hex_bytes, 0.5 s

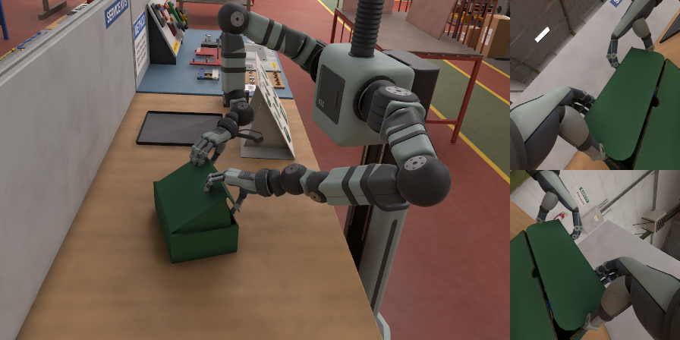R -92 603 1069, -31 83 -47, -46 -56 -69, 65, tips -7 -4 100, 17 72 106, 4 75 105, -10 73 102. L -42 604 926, -53 84 15, 81 55 -23, 66, tips -7 4 100, 18 -74 106, 3 -76 105, -11 -72 102. Base. Camera 747, 3 49 87, 100 -7 0

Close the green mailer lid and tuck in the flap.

7D97FA8187558087DE55F8227737F680C84D7EE8008347FD8018398007EA81881D8AA8068335808768127F68037CA7FD8007D78008017AB800800800800
